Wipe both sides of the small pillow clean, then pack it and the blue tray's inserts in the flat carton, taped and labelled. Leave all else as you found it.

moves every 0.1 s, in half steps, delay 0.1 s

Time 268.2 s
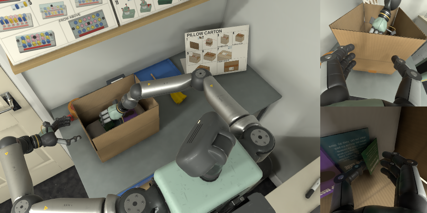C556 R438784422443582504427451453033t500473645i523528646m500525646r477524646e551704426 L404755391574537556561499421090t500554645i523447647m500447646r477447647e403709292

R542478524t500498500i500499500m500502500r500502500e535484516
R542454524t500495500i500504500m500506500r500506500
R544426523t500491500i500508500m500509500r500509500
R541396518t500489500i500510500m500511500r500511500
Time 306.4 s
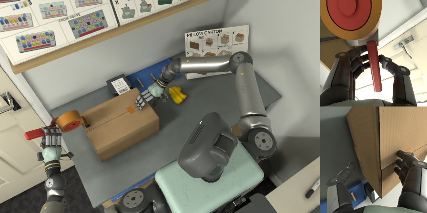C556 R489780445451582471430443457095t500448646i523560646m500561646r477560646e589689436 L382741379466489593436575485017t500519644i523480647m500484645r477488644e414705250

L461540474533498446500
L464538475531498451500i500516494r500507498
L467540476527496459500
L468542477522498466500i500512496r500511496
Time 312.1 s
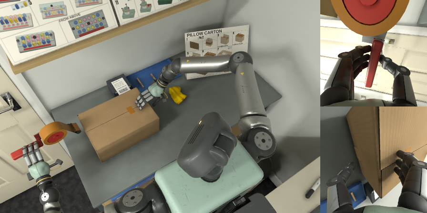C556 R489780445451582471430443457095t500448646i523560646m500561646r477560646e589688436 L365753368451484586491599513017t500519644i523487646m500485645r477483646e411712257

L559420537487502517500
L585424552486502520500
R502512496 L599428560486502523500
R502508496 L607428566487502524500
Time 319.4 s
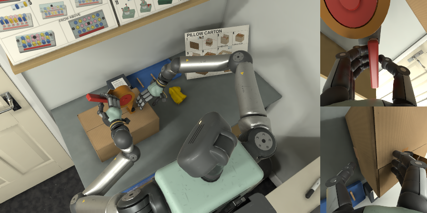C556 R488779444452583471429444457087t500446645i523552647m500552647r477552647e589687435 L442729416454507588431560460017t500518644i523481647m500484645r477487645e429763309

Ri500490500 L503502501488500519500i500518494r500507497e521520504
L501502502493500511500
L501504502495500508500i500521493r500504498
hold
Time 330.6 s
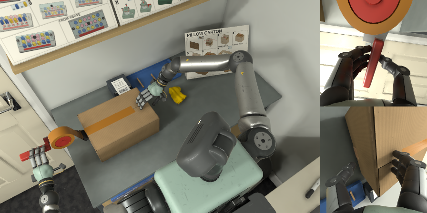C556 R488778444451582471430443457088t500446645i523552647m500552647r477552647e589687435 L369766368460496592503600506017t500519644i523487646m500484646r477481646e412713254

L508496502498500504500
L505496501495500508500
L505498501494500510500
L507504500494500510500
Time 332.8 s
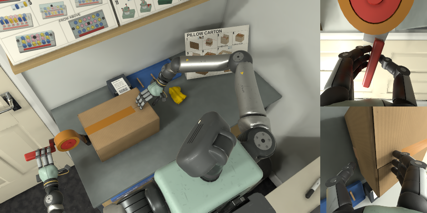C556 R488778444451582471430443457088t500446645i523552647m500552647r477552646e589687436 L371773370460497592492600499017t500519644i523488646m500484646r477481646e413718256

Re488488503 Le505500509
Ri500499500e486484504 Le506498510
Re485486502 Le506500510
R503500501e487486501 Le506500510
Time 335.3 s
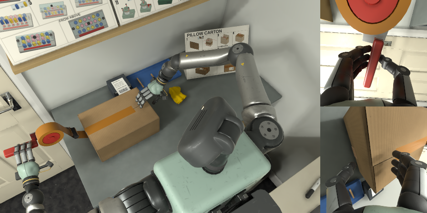C556 R489773443450582471430442458087t500446645i523552646m500552647r477553646e589678437 L364747366462497592497600502017t500519644i523487646m500484646r477481646e412693254

R559516423483512531500e616546496 L615460571499504503500
R556528427483512531500 L617460572499504503500
R540530446488508523500 L616460570499504503500
R518530471494504513500 L613464568499502505500
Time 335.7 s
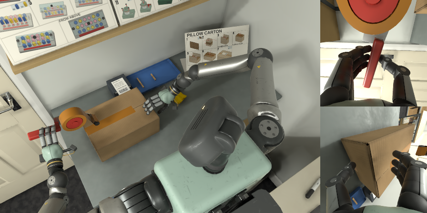C556 R499775429433567468440426470088t500446645i523552646m500552647r477553646e611686435 L389739382464497593494600501017t500519644i523487646m500484646r477481646e412695255

R506530490 L610468567494500510500
R501526497 L613468568492498514500e504590554
R502522499 L619466566491498517500
R504514500 L621468565492498519500
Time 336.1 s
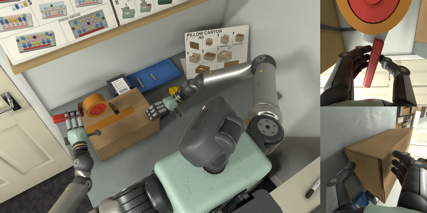C556 R500781426429562467444422473088t500446645i523552646m500552647r477553646e614692434 L414732398464498593485599496017t500519644i523487646m500484646r477481646e412712263

R506510499m500499500 L622468567491498520500
R503508498i500497501r500498501 L616470566491498520500i500503499r500520491
Ri500495501m500496501r500496501 L616470566492498521500e590622639
Ri500494501m500495501 L616472566488496523500e611604651
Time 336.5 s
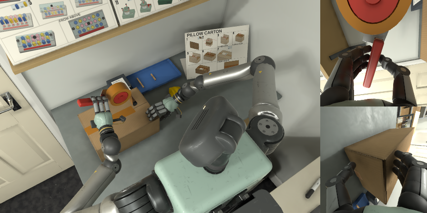C556 R501783426428562467445421473091t500446645i523556646m500556646r477555646e614693434 L439725413462500593470595488017t500519644i523487646m500484646r477481646e422740285

Ri500493501m500494501r500494501 L618472565484498528500e626580653
Ri500493501m500493501 L622474567479500531500e639554650
Ri500492501m500493501r500494501 L619476566475500536500
Ri500492501m500492501r500493501 L609478561475502536500e652518607
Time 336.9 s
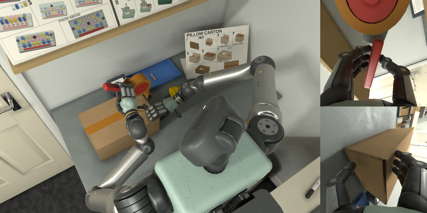C556 R501782426428561467445421473091t500446645i523555646m500555646r477554646e614693434 L467719430460504592448581474017t500519644i523487646m500484646r477482646e457759325

Ri500491501 L591480551479502531500e654516567
Rm500492501 L563486532485502521500e625510535
Ri500490501m500491501r500493501 L538488517491500512500e584502515
Rm500491500r500493500 L516494507e541500506
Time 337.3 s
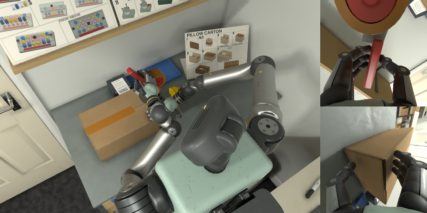C556 R501782426428561467445421473090t500446645i523554646m500554647r477554647e614693434 L484716440459509591433564463017t500519644i523486646m500484646r477482645e480762334

Rr500493500 L504496500500502500500
Ri500490501r500493500
Rm500492500 L498496497502500499500
Ri500490500m500492500
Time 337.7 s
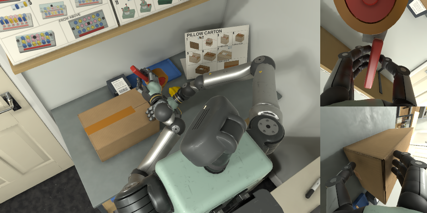C556 R500782426428561467445421473089t500446645i523553647m500553646r477552647e614693434 L486716441460510591431562462017t500519644i523486646m500484646r477482645e485762334

hold
L502504499500500500500e506502494
L501516502497500502500e512506488
L500534504495500503500e504508484
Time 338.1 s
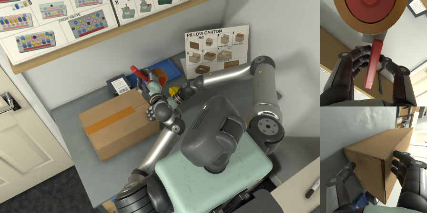C556 R500782426428561467445421473088t500446645i523552646m500552646r477552646e614693434 L486716441459510591431561462017t500519644i523486646m500484646r477482645e486762334

Rm500492501 L501546506493500504500e506512478
L499544505491500508500e505510481
Ri500490501 L497536502489500513500
L492520495486500520500
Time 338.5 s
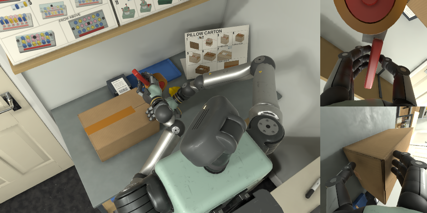C556 R500782426428561467445421473088t500446645i523552646m500552646r477552646e614693434 L486726443458514590428555458017t500519644i523486646m500484646r477482645e487764330

L488506491483500526500i500505499r500518493
L487498489482502529500e505498504
L487498489482500529500e507498503
L487500489483500526500i500509497r500514494e501498506
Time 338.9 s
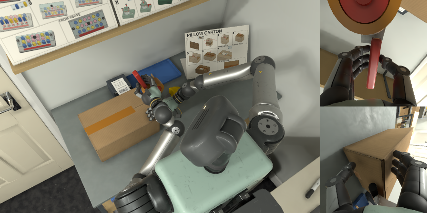C556 R500782426428561467445421473088t500446645i523553646m500552647r477552646e614693434 L484729442456517588419535453017t500519644i523484647m500484646r477485645e487764330

L488504491485500525500i500512496r500512495
L491502493490500518500i500515495r500510496
Ri500489501 L495498496494498513500
L496488498494498510500i500518494r500507497e499490517
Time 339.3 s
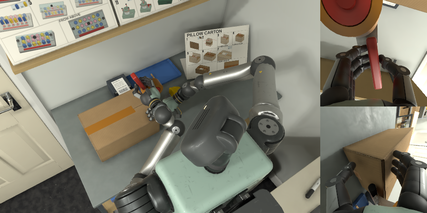C556 R500782426428561467445421473088t500446645i523553647m500552647r477552646e614693434 L482730441454518587414516451017t500519644i523479648m500484646r477489644e487764330

L496478498494500510500e492486526
L493474497i500520493e495488524
L491476493e501490518
L484480489504498495500e498496504
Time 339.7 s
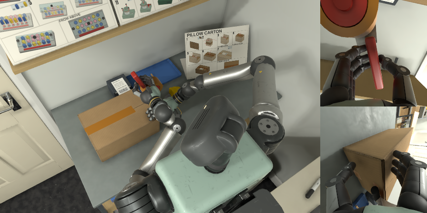C556 R500782426428561467445421473088t500446645i523553647m500552647r477552646e614693434 L482726441453518586414511451017t500519644i523478648m500484646r477489643e486762334

L475486482510498485500i500522492r500505498e500508484
Ri500489500 L472494480510500482500e507516468
Rm500491500r500494501 L471498478511500484500e513518464
L469500479511498487500e512518462
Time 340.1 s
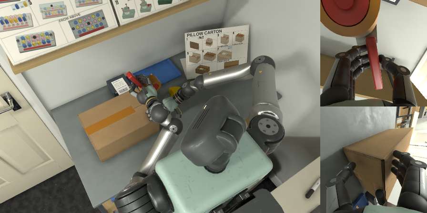C556 R500782426428561467445421473088t500446645i523552647m500552647r477552646e614693434 L478724438454518587416523451017t500519644i523479648m500484646r477489644e487764330

Ri500489500 L466502478507498489500e498514466
L465504477507500489500
Rr500495500 L465506477506500490500
L460506475505500492500
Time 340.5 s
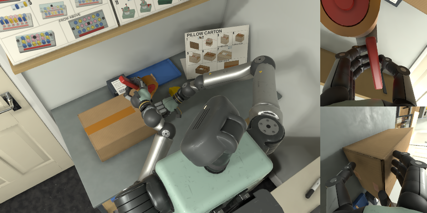C556 R500782426428561467445421473088t500446645i523552646m500552647r477551647e614693434 L472724434456517588419536453017t500519644i523479648m500484646r477489644e487767323

L458506472504500495500r500504499
Rm500493501 L451506469502498496500
L447506466502500496500
L446506465501500497500i500523491r500503499
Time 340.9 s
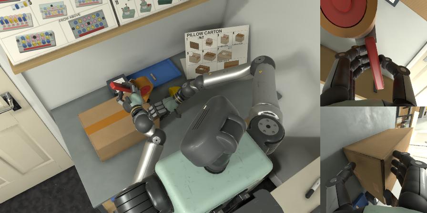C556 R500782426428561467445421473087t500446645i523552646m500551646r477551647e614693434 L463725429457516589422544454018t500519644i523477648m500484646r477489644e479769315

Rr500496501 L446510465499500498500
L445508466499500498500
Ri500490501 L445508466499500498500
Rr500496500 L443508464502500499500
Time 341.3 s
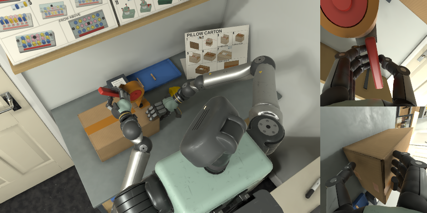C556 R500782426428561467445421473088t500446645i523552646m500552647r477552647e614693434 L450726421457515589425549456017t500519644i523478647m500484646r477489644e464768300

L443508464502500496500
L446502467507500489500e425468428
Rm500493500 L452496470513500478500e432464433
L459484473522500466500e445464439
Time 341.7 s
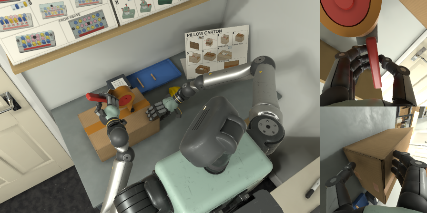C556 R500782426428561467445421473088t500446645i523552647m500552647r477552647e614693434 L439727414458514590429557458017t500519644i523480647m500484646r477487645e450762285

L460472472527500456500i500518493r500506498e451462445
L449460465524500462500i500513496r500510497e435444441
L435448457517498474500i500508497r500515495
L444452461511500484500
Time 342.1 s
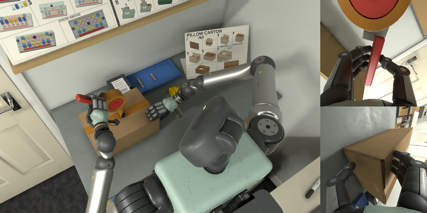C556 R500782426428561467446421473088t500446645i523552647m500552647r477552647e614693434 L428721407461510592448580469017t500519644i523487645m500484646r477481647e436750271

L460466472507500489500
Rr500497500 L480480486
hold
hold
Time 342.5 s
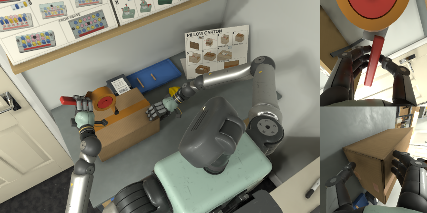C556 R500782426428561467445421473088t500446645i523552647m500552647r477552647e614693434 L420715402462509592453584472017t500519644i523487645m500484646r477482647e430742266

hold
hold
hold
L501498497
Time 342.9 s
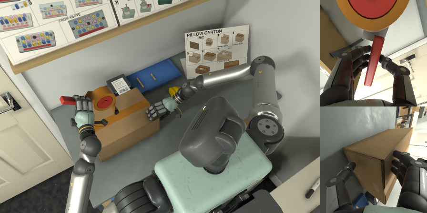C556 R500782426428561467445421473088t500446645i523552647m500552646r477552646e614693434 L420715402462509592453584472017t500519644i523487645m500484646r477482647e430743266

Li500507498r500516494
L501498497
hold
Ri500490500
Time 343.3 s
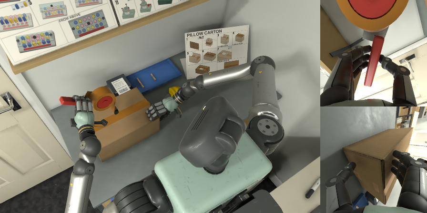C556 R500782426428561467445421473088t500446645i523552647m500552646r477552646e614693434 L420715402462509592453584472017t500519644i523487646m500484646r477482647e430742265

hold
L508496502
L522494510500500500500
Rm500494501r500498501 L542492524498500504500
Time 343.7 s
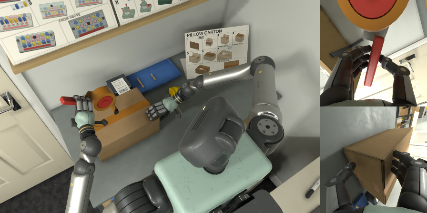C556 R500782426428561467445421473088t500446645i523552646m500552646r477552646e614693434 L421715402461509592453584472017t500519644i523487646m500484646r477482647e430743266

L566486540496500509500
L583484549496500509500
Ri500490501 L582484547495500508500
Rr500497500 L575484544495500508500
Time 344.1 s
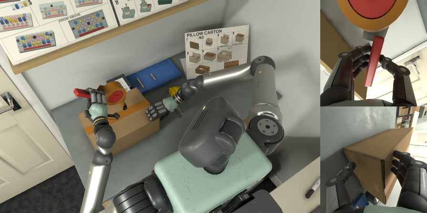C556 R500782426428561467445421473088t500446645i523552646m500552647r477552647e614693434 L435712411461510591447579469017t500519644i523487646m500484646r477482647e438755282

L572488543494500510500
Rm500493500 L575494544494500510500
L578500544494500510500
L584508548493500511500
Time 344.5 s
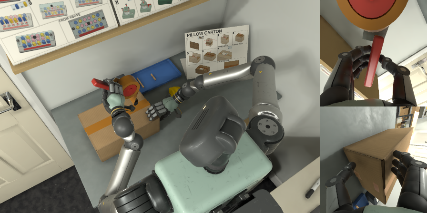C556 R500782426428561467445421473088t500446645i523553646m500553647r477553647e614693434 L451711421461511591441573466017t500519644i523487646m500484646r477482647e457764309

Ri500489501r500496500 L593516554493500511500
L597522556493498511500e614500558
L596524555493498511500i500506497r500517493e607496543
Rm500492501 L587522548493500511500e554486540
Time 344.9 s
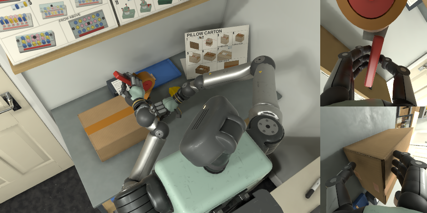C556 R500782426428561467445421473088t500446645i523553647m500552646r477552646e614693434 L471715434459513590434565461017t500519644i523487646m500484646r477482646e479765326

Ri500488501 L570518540493502509500e519482540
L546512526496500505500e505484532
L527506514e498488520
L513500506
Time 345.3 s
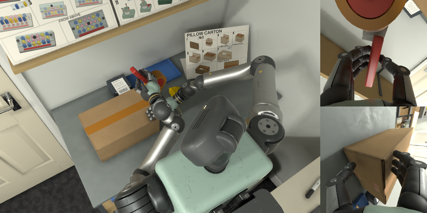C556 R500782426428561467445421473088t500446645i523552647m500552647r477552646e614693434 L485719442458514590430558458017t500519644i523486645m500484646r477482646e487762334

Ri500488500m500492500 L502498499502502499500
hold
Rr500496501
L501496497
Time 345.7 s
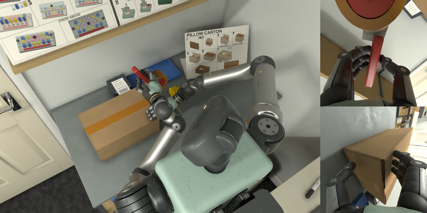C556 R500782426428561467445421473088t500446645i523552647m500552646r477552646e614693434 L486719443459514590430558459017t500519644i523486645m500484646r477482646e486761335

hold
L498500497500500500500
L495508496498500501500
L494518494497500502500e498510485
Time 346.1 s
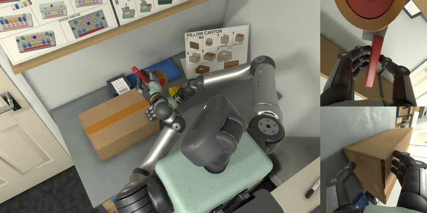C556 R500782426428561467445421473088t500446645i523552647m500552646r477552647e614693434 L485720443458514590429557458017t500519644i523486645m500484646r477482646e486761335

L492528491496502505500e507516473
L489528490492502510500e508516474
L489516490487502517500e501504490
Rr500496500 L490506492486502523500
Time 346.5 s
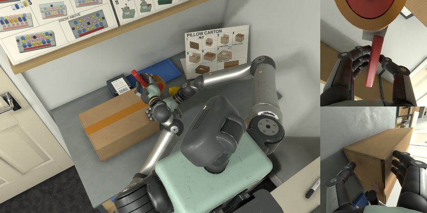C556 R500782426428561467445421473088t500446645i523552647m500552646r477552647e614693434 L484726442458517589425549456017t500519644i523486645m500484646r477482646e487764331

L490500492485500525500
Rm500493501 L490498492484500528500
L490498492482500529500i500510497r500513495
L489500493483500526500
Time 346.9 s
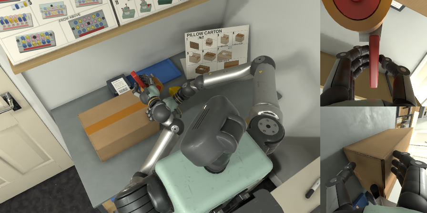C556 R500782426428561467445421473088t500446645i523552647m500552647r477552647e614693434 L482726440455519587417528452017t500518644i523482646m500484646r477487645e487763332

L490498492486500523500i500516495r500508496
L491498493490500518500
Li500520493m500512495r500505498
hold
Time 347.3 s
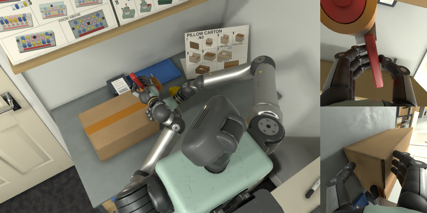C556 R500782426428561467445421473088t500446645i523552646m500552647r477552647e614693434 L481727440453521586414513450018t500519644i523478647m500484646r477489644e487763333

hold
L495494496i500522492
Rm500493500 L495492496497500507500
L495490496e498492515
L495488496496498505500i500523492r500503499e495490519
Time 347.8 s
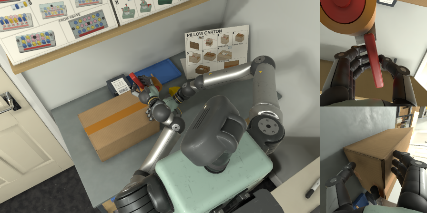C556 R500782426428561467445421473088t500446645i523552646m500552647r477552647e614693434 L481726440453521586414512450018t500519644i523477647m500483646r477489644e487762333

L495490496e499492514
Le501496506
L495496496497500507500
hold
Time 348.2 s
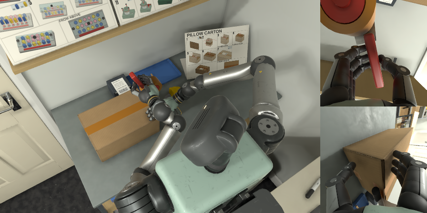C556 R500782426428561467445421473088t500446645i523552646m500552646r477552647e614693434 L481725439453522586414512450018t500519644i523477648m500483646r477489644e487761335

hold
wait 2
R506512499 L497494495
Re489496502 L497486495i500524491r500502499e502488503
Re488490503 L496478498e501478502
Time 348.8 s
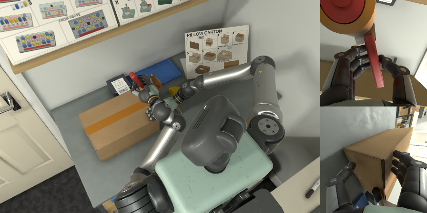C556 R500782426428561467446421473088t500446645i523552646m500552646r477552647e614693434 L481724439453521586414511450018t500519644i523477648m500483646r477489644e487761336

Rm500492501r500496500e487490501 L496478498e499476503
R503510498 L495484496e498482504
L495490496r500501500
Ri500488501
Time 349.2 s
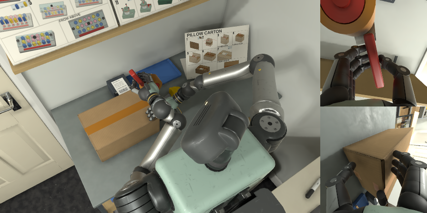C556 R500782426428561467445421473088t500446645i523552646m500552647r477552646e612691434 L481720439453521586414511450018t500519644i523477648m500483646r477489644e487757335

Rm500492500
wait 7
Rm500493501r500497501 Li500525490r500500501
L495500496
L495502496496500505500
L495506496
L495510496
